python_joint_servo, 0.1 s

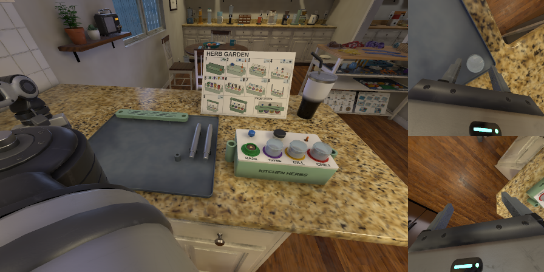R joints 152 56 -126 97 -57 105 -146, 380 -319 340, 0 0 -100, 0 100 0, 110. L joints 86 137 -97 91 101 -91 38, 20 612 71, -2 -23 -97, -100 9 0, 62. Torso joints 471. Base. Head 46 40. Camera 99 61 438, 53 55 -64, 72 -69 0
right.servo_j([2.657, 0.984, -2.193, 1.689, -0.995, 1.838, -2.541])
right.gripper.move(0.110)
left.servo_j([1.508, 2.396, -1.689, 1.585, 1.755, -1.595, 0.656])
left.gripper.move(0.062)
torso.move(0.471)
base.move(0.000, 0.000, 0.000)
head.move(0.804, 0.698)

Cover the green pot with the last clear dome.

left.servo_j([1.506, 2.394, -1.689, 1.572, 1.750, -1.593, 0.645])
